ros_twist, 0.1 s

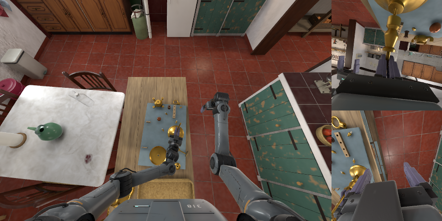R 523 -331 246, 0 0 -100, 0 -100 0, 94. L 391 -92 185, 91 -24 -35, 25 97 0, 10. Base. Head 0 69. Camera 216 0 1043, 36 0 -93, 0 -100 0

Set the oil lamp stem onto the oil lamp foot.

right_twist: {linear: {x: 0.000, y: 0.000, z: 0.000}, angular: {x: 0.00, y: 0.00, z: 0.00}}
right_gripper: {position: 0.094}
left_twist: {linear: {x: 0.005, y: -0.004, z: -0.006}, angular: {x: 0.00, y: 0.00, z: 0.00}}
left_gripper: {position: 0.000}
cmd_vel: {linear: {x: 0.000, y: 0.000}, angular: {z: 0.00}}
head: {pan: 0.00, tilt: 0.00}
